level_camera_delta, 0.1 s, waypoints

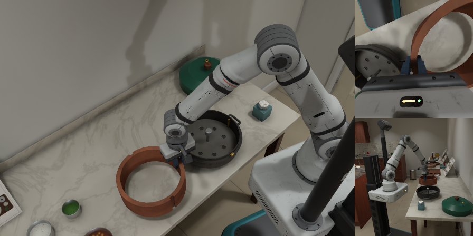R 2 1017 684, 5 100 2, -88 6 -47, 16. Base. Camera 1128, 0 75 66, 100 0 0

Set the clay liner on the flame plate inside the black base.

R499448535497482505484 B501500500
